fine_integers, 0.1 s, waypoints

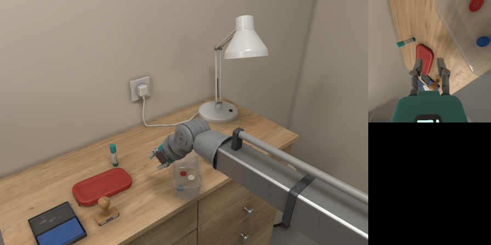R 767 -581 1002, 56 -34 -75, -65 38 -66, 30. Camera 601 68 1549, 11 -84 -53, -99 -13 -1
76700,-58082,100188,-13161,23076,-8671,2966

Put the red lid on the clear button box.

84318,-54449,96359,-12819,26508,-3993,2966
